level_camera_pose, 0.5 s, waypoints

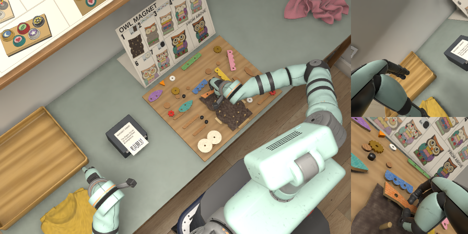R 187 1402 685, -1 100 3, -46 -3 89, 3, tips 14 28 90, 15 50 91, 5 38 55. L -211 1140 247, 0 100 0, 67 0 -74, 81, tips 13 10 103, 18 -89 104, 3 -90 105. Base. Camera 1431, 2 93 38, 100 -2 0
R547850421499600503454497589003t500500500i500500500m500500500 L447785312500600500567500426081t500500500i500500500m500500500 B500500500

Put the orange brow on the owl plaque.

R546851421489599501447493585000t500502499i500497498 B500501500
